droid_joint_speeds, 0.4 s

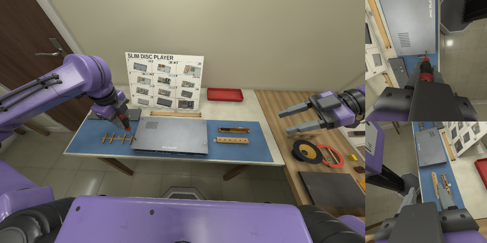R joints 126 101 76 116 -6 -115 -24, 361 -333 258, 2 71 -71, 100 -3 0, 55. L joints 105 70 96 129 -28 -128 0, 376 240 206, 1 1 -100, -96 28 0, 30. Torso joints 665. Base. Head 2 55. Camera 120 2 590, 57 2 -82, 4 -100 0

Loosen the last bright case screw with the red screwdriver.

[0.00, 0.00, 0.00, 0.00, 0.00, 0.00, 0.00, 0.42, 0.33, -0.02, -0.37, -0.03, -0.03, 0.14, 2.12, 1.00, 0.001, 0.000, 0.000, 0.000, 0.00, 0.00]
